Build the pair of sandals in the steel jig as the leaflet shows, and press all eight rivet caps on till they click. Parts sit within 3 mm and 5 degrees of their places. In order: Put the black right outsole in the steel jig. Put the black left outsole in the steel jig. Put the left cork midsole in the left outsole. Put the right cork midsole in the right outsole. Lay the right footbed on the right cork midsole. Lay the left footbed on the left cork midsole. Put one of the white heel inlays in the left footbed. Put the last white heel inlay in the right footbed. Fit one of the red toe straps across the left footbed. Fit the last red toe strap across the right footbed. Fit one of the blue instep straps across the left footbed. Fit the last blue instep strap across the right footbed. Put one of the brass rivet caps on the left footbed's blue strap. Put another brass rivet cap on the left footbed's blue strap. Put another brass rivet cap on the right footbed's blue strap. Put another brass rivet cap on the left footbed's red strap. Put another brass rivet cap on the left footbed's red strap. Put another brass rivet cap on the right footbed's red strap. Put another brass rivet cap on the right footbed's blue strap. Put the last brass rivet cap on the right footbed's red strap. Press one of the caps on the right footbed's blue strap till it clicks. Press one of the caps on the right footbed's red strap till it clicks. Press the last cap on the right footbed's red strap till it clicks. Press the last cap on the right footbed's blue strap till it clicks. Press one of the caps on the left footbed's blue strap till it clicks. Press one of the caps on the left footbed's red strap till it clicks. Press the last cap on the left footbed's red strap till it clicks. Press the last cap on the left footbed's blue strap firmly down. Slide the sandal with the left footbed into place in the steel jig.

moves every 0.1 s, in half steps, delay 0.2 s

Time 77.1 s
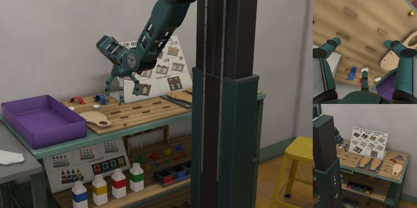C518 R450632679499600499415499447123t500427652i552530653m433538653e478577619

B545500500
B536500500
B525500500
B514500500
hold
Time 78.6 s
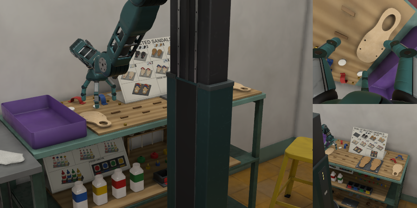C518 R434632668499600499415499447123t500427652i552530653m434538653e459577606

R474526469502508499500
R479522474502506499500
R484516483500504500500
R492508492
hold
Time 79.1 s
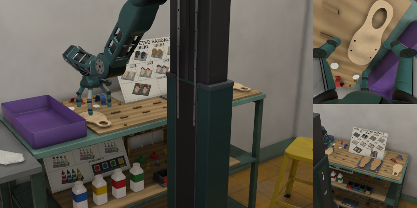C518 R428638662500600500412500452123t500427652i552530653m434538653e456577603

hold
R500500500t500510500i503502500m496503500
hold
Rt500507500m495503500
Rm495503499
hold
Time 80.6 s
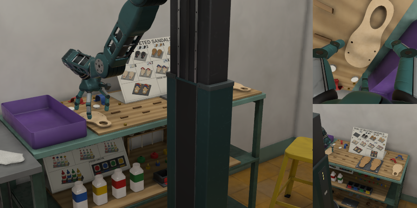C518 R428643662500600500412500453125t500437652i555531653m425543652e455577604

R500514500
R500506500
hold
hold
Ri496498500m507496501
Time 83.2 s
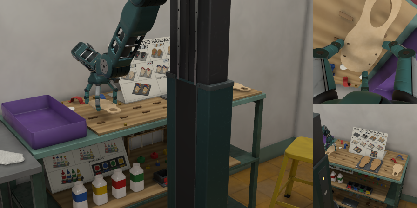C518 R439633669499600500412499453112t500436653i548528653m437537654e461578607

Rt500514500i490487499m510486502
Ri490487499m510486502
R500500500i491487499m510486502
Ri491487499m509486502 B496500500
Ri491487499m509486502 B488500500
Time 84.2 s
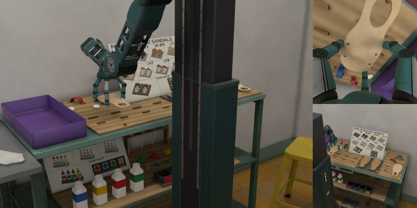C518 R449631676500600500412500453112t500436653i548528653m436537654e472578614

Ri492486499m508485502 B441500499
Ri492486499m508485502 B436500499
Ri492486499m508485502 B433500500
Ri492486499m508485502 B430500500
Ri492486499m508485502 B427500500
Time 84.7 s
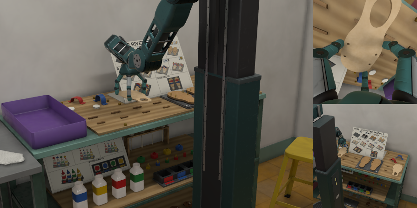C518 R473631693500600500412500453112t500436653i548528653m436537654e497578631

Ri492486499m508485502 B426500499
Ri492486499m508485502 B427500500
Ri492486499m508485502 B428500500
Ri492486499m508485502 B430500500
Ri492486499m508485502 B434500499
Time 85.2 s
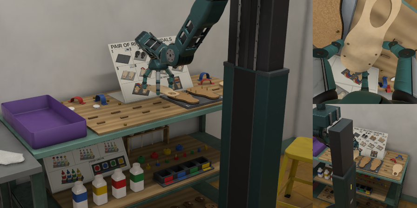C518 R505631714499600500412499453112t500436653i548528653m436537654e529578653

Ri492486499m508485502 B439500499
Ri492486499m508485502 B445500500
Ri492486499m508485502 B451500500
Ri492486499m508485502 B458500500
Ri492486499m508485502 B466500500
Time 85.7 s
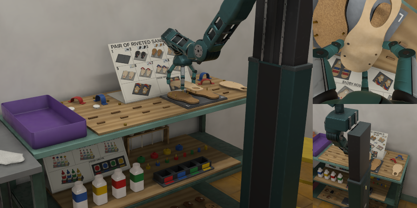C518 R532631732499600500412499453112t500436653i548528653m436537654e554578670

Ri492486499m508485502 B474500500
Ri492486499m508485502 B483500500
Ri492486499m508485502 B492500500
Ri492486499m508485502
Ri492486499m508485502
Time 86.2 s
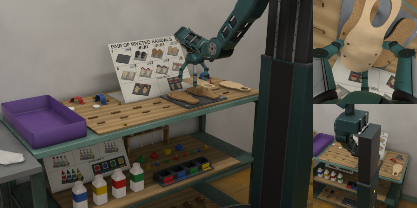C518 R544631741499600500412499453112t500436653i548528653m436537654e565578677

Ri492486499m508485502
Ri492486499m508485502
Ri492486499m508485502
Ri492486499m508485502
Ri492486499m508485502
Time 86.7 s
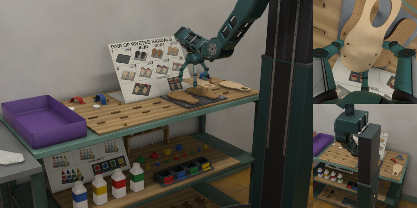C518 R544631740500600500412500453112t500436653i548528653m436537654e564578677

Ri492486499m508485502
Ri492486499m508485502
Ri492486499m508485502
R505504502i492486499m508485502
R515518509i492486499m508485502
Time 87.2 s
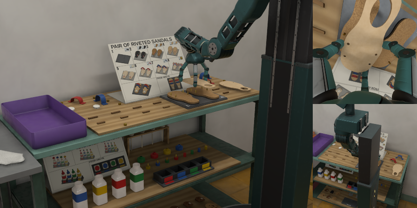C518 R544631740500600500412500453112t500436653i548528653m436537654e564578677

R523530514i492486499m508485502
R526530515i492486499m508485502
R521522513i492486499m508485502
Ri492486499m508485502
Ri492486499m508485502
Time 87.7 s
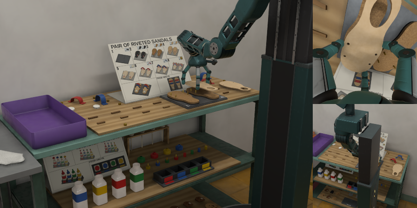C518 R548637743500600500412499453112t500436653i548528653m436537654e567578678

Ri492486499m508485502
R500500500i492486499m508485502
Ri492486499m508485502
R500500500i492486499m508485502
Ri492486499m508485502
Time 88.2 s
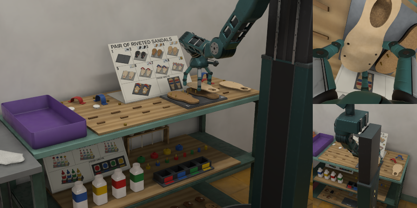C518 R549638744500600500412500453112t500436653i548528653m436537654e567578678

Ri492486499m508485502
Ri492486499m508485502
Ri492486499m508485502
Ri493486499m508485502
R500504500i493486499m508485502
R500516500i492486499m508485502
R500522500i492486499m508485502
R502522499i492486499m508485502
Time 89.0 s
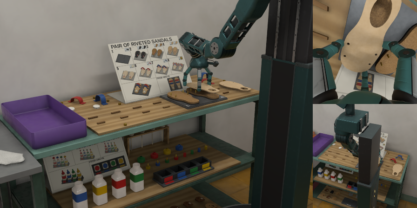C518 R549639744499600500412500453112t500436653i548528653m436537654e567578678

R500516500i492486499m508485502
R500512500i492486499m508485502
R500506500i492486499m508485502
R500502500i492486499m508485502
Ri492486499m508485502
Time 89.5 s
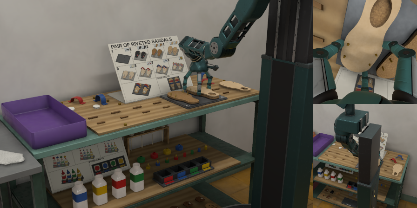C518 R549643744500600500412500453112t500436653i548528653m436537654e567577679

Ri492486499m508485502
Ri492486499m508485502
Ri492486499m508485502
Ri492486499m508485502
Ri493486499m508485502
Ri493486499m508485502
Ri492486499m508485502
Ri492486499m508485502
Ri492486499m508485502
Rt500494500i507504500m499500501
Rt500493499i509505499m501500501
Rt500491498i509505499
Rt500494499i504502499m501500501
Rt500498500i499499500
Rt500500501i497498501m500500501
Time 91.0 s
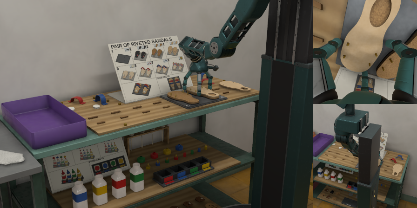C518 R549643744500600500412500453126t500426652i556533652m435537654e567577679

Rt500502501m498501500
Rm495503499
hold
Rm498501499
Rt500501500m499501499
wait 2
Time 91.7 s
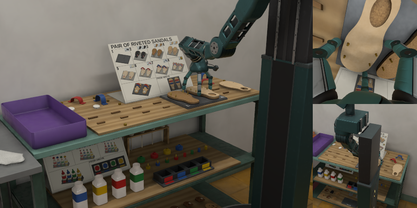C518 R549643744500600500412500453126t500429653i553531653m430540653e567577679

R506480504m500500499
R515458511
R537440526
R555432538
R564428545
R565428549
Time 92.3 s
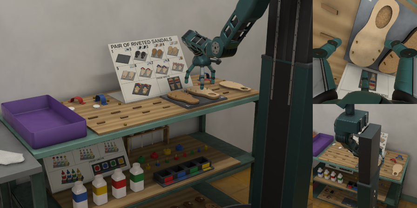C518 R556632748499600500412500453125t500429653i553531653m431540652e570577681

R568430550
R569430552
R570430549
R570428549
R568430550
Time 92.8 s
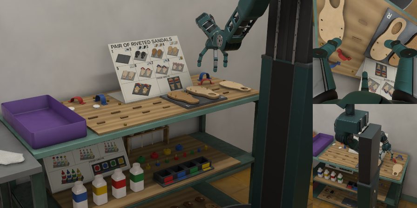C518 R575612763499600500412499453125t500429653i553531653m430540652e576570691

R569430552
R568432550
R565434547
R553446539
R540458529
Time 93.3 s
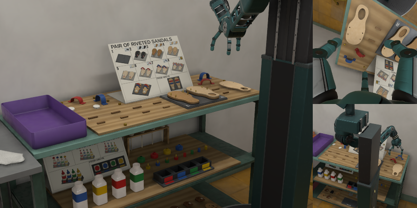C518 R591596774499600500412499453125t500429653i553531653m430540652e584557703

R521478515
hold
hold
hold
hold
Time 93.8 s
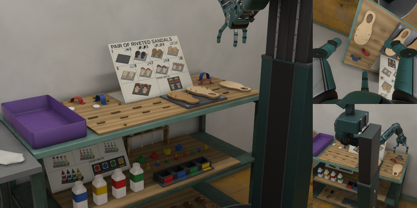C518 R597590778499600500412499453125t500429653i553531653m430540652e587552707

hold
R500504500e499508498
R500516500e500518500
R500528500e500530500
R500540500e500540500
R500550500e499548498
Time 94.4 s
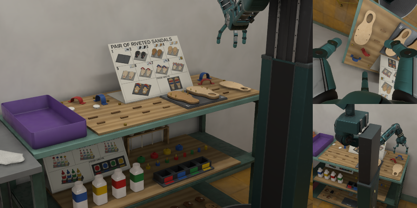C518 R596593778500600500412500453125t500429653i553531653m430540652e587555707

R500558500e498552496
R500554500e499550498
R499552498e499550498
R500546500e499548498
R500544500e500546500
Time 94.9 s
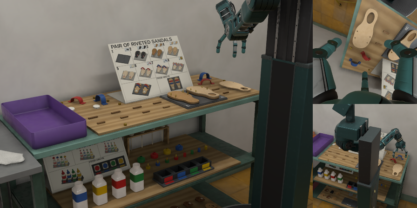C518 R596607778500600500412500453125t500429653i553531653m430540652e587568707

R502546499e500548500
R502546499e499548498
R500548500e499548498
R500546500e499546498
R499544498e499544498
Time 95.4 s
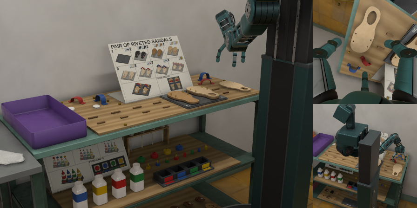C518 R597618778500600500412500453125t500429653i553531653m430540652e587580707

R500538500e500542500
R500540500e498544501
R500544500e500546500
R500540500e500544500
R500530500e498536501
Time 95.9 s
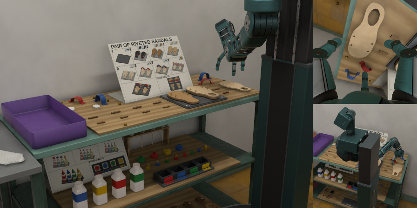C518 R597630778500600500412500453125t500429653i553531653m430540652e587592707

R500514500e498522501
hold
hold
hold
hold
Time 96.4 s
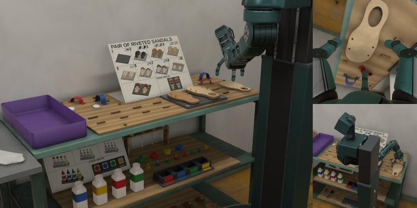C518 R596635778500600500412500453125t500429653i553531653m430540652e587597707

R500516500
R500526500
R499520498
hold
hold
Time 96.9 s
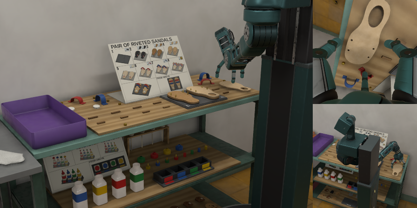C518 R596638778500600500412499453125t500429653i553531653m430540652e587598706

Ri498499500m503498500
hold
R500502500
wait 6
R499516498
R499534498
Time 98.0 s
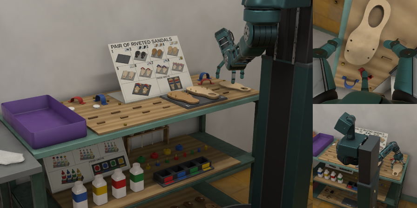C518 R596638778500600500412500453122t500429653i552530653m434538653e587598706

R497540499
R497532499
R499522498
R500514500
hold
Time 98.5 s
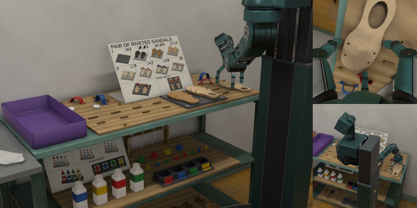C518 R596646778500600500412499453122t500429653i552530653m434538653e587601705

hold
hold
Rt500505500i496498500m505497500
Rt500511500m510494500
Rt500511500i496498500m510494500
Rt500499500i499500500m501500500
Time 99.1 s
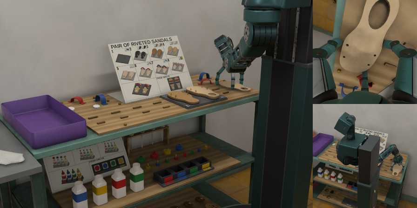C518 R596647778500600500412500453116t500432653i550529653m437537653e587601705

Rt500502501i492496500m507496502
Rt500509501i485492499m514492503
Rt500515501i482489498m519489502
Rt500515500i484491498
Rm516490501
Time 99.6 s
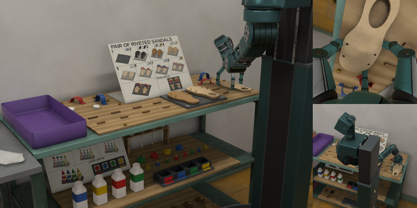C518 R596647778500600500412500453109t500433653i547527653m441534653e587601705

hold
Ri486491498
Ri486490498m515490501
Ri486490498m515490501
Ri486490498m515489501
Ri486490498m515489501
Ri486489498m515489501
Ri486489498m515489501
Ri486489498m514489501
Ri487489498m514488501
Ri487489498m514488501
R502492499i487488498m514488501
R501476497i487488498m514488501
R498454496i487488498m514488501
R497438493i487488498m514487501
R498438490i487487498m513487501
R498448490i488487498m513487501
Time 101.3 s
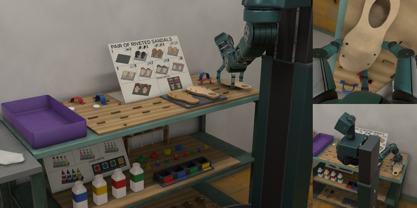C518 R596641777499600500412500453108t500433653i546527653m441534653e587600705

R500466494i488487498m513487501
R501484497t500515501i488487498m513487501
Ri488487498m513487501
R500498500i488487498m512487501
Rt500516501i488487498m512487501
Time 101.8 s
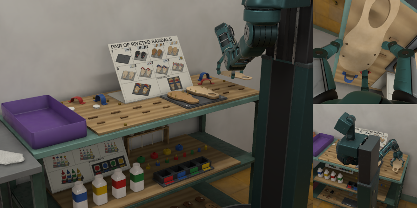C518 R596631776499600500412500453108t500433653i546527653m441534653e586598706

Ri488487498m512487500
Ri489487498m512487500
Rt500515500i489487498m512487500 B506500500
Ri489487498m511487501 B515500500
Ri489487498m511487501 B527500500
Ri489486498m511487501 B537500500
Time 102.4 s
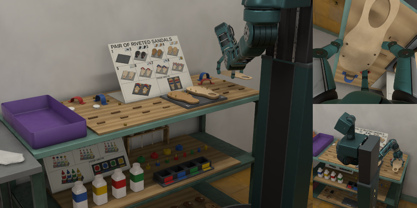C518 R594632775499600500412499453108t500433653i546527653m441534653e584598705

Ri489486498m511487501 B547500500
Ri489486498m511486501 B555500500
Ri490486498m511486501 B562500500
Ri490486498m510486501 B567500500
Ri490486498m510486501 B569500500
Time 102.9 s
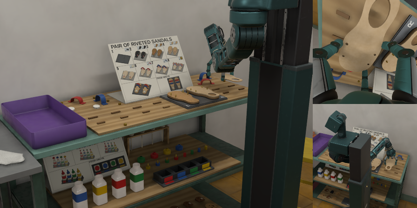C518 R576631762499600500412499453108t500433653i546527653m441534653e563598691

Ri490486498m510486501 B570500500
Ri490486498m510486501 B569500500
Ri490486498m510486501 B566500500
Ri490486498m510486501 B561500500
Ri490486499m509486501 B554500500
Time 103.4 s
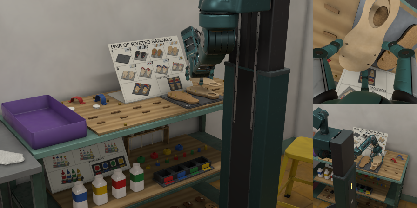C518 R543631740500600500412500453109t500433653i546527652m441534653e534598671

Ri491486499m509486501 B546500500
Ri491486499m509486501 B537500500
Rt500516501i491486498m509486501 B526500500
Ri490486498m509486501 B514500500
Ri490486498m509486501
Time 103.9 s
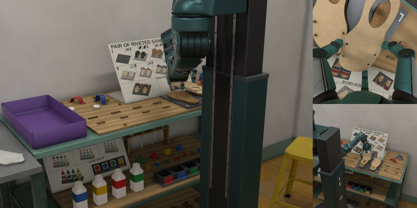C518 R525631728500600500412500453109t500434653i547527653m441534653e515598658

Rt500515500i491486498m509486501
Ri491486498m509486501
Ri491486499m509486501
Rt500515501i491486499m509486501
Ri491486499m509486501
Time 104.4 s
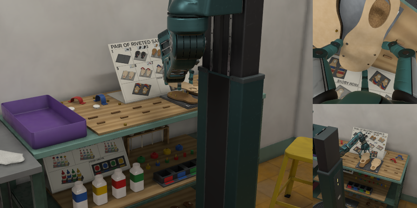C518 R524631727499600500412499453109t500434653i546527652m441534653e514598658

Ri490486499m509486501
Rt500516501i490486499m509486501
Ri490486499m509486501
Ri490486498m509486501
R499500498t500515500i490486498m509486501
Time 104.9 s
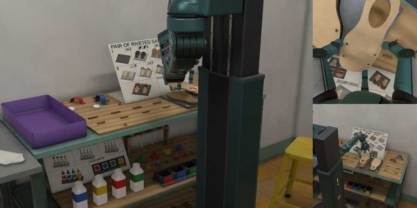C518 R524631727499600500412499453109t500434653i547527652m441534653e514598658

R499512498i490486498m509486501
R498526496i491486499m509486501
R498532494i491486499m509486501
R498526494i491486499m509486501
R498514496i490486499m509486501
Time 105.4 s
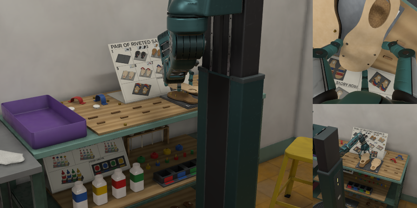C518 R523635727500600500412499453109t500434653i546527652m441534653e514600656

Ri490486499m509486501
Ri490486499m509486501
Ri490486499m509486501
Ri490486498m509486501
Ri490486498m509486501
Ri490486498m509486501
Ri491486499m509486501
Ri491486499m509486501
Ri491486499m509486501
Ri490486499m509486501
R500500500i490486499m509486501
R499510498i490486498m509486501
R497522499i490486498m509486501
R497526499i490486498m509486501
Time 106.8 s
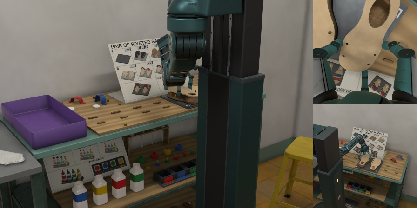C518 R523638726499600500412500453109t500434653i547527652m441534653e514602655

R499520498i490486499m509486501
R499514498i491486499m509486501
R500508500i491486499m509486501
R500504500i490486498m509486501
Ri490486498m509486501
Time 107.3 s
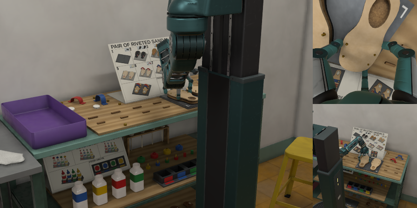C518 R523643726500600500412500453109t500434653i547527652m441534653e514603654

Ri490486499m509486501
Ri491486499m509486501
Ri491486499m509486501
Ri490486498m509486501
Ri490486498m509486501
Ri490486499m509486501
Ri491486499m509486501
Ri491486499m509486501
Ri490486499m509486501
Rt500495500i506503500m497502500
Rt500493499i509505500m496502500
Rt500492499m496502500
Rt500494499m496502499
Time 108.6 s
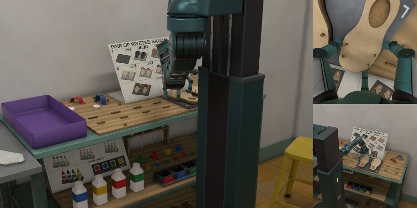C518 R523643726500600500412500453116t500430653i551529653m439535653e514604654

Rt500497500i499500500m497502500
Rt500501501i497498500m498501500
Rt500504501
hold
Rt500503500
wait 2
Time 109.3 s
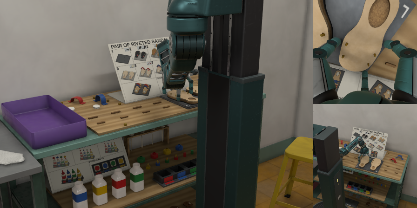C518 R523643726500600500412500453121t500429653i552530653m435538653e514603654

hold
R500482500
R500466500
R500456500
R501462497
R500474500
hold
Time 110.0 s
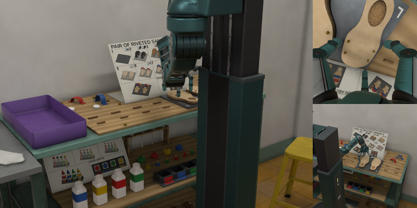C518 R523636726499600500412500453120t500429653i552530653m435538653e514601656

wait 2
Rt500499500i501501500
Rt500496500i506504501m498501500
Rt500494501i514508501m495503500
Rt500490500i516509500m493504500
Rt500493500
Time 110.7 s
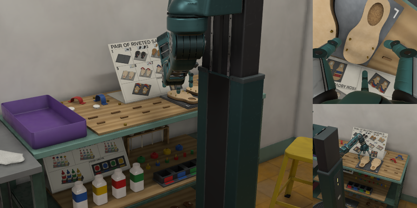C518 R523634726500600500412500453127t500426653i556532653m434538652e514601656

Rt500496500i508505499
Rt500497500
hold
hold
B504500500
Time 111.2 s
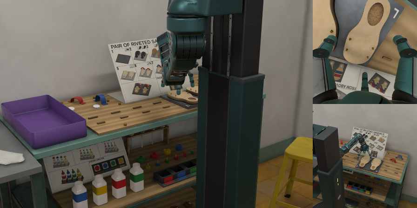C518 R523634726500600500412500453148t500416653i573542653m427542652e514601656

B515500500
B530500500
B545500501
R493496494501498497500 B554500501
B557500501
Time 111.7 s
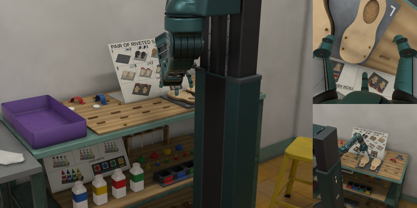C518 R517635722499600500412499453148t500416653i573542653m427542652e505601650

R500500500 B555500501
B547500501
B534500501
B517500500
B505500496
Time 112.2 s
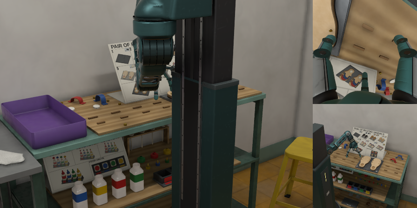C518 R492634705500600500412501452148t500416653i573542653m427542652e483601636

B499500487
B499500475
B499500463
R499498498 B500500452
R502500499500502500500 B500500442
